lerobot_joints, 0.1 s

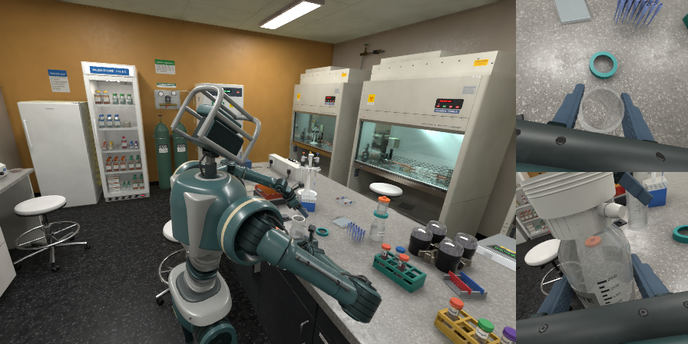R joints 53 46 -88 108 -102 -1 -20, 449 -1 997, 40 88 -24, 91 -42 -1, 68. L joints 84 39 -99 89 -114 38 28, 622 118 1025, 57 -36 -74, -55 -83 -2, 47. Torso joints 497. Base. Camera -267 -674 1616, 55 78 -30, 82 -57 4
{"right_j1.pos": 52.6, "right_j2.pos": 46.4, "right_j3.pos": -87.7, "right_j4.pos": 108.5, "right_j5.pos": -101.9, "right_j6.pos": -0.9, "right_j7.pos": -20.3, "right_grip.pos": 62, "left_j1.pos": 84.4, "left_j2.pos": 38.8, "left_j3.pos": -98.8, "left_j4.pos": 88.8, "left_j5.pos": -114.2, "left_j6.pos": 38.2, "left_j7.pos": 28.2, "left_grip.pos": 42, "t1.pos": 496.8, "forward.pos": 0.0, "left.pos": 0.0, "turn_left.pos": 0.0}

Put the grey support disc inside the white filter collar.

{"right_j1.pos": 52.5, "right_j2.pos": 46.5, "right_j3.pos": -87.6, "right_j4.pos": 108.6, "right_j5.pos": -101.9, "right_j6.pos": -1.0, "right_j7.pos": -20.4, "right_grip.pos": 53, "left_j1.pos": 80.2, "left_j2.pos": 36.0, "left_j3.pos": -98.9, "left_j4.pos": 85.2, "left_j5.pos": -121.7, "left_j6.pos": 36.3, "left_j7.pos": 34.7, "left_grip.pos": 37, "t1.pos": 497.1, "forward.pos": -0.2, "left.pos": 0.1, "turn_left.pos": 0.0}
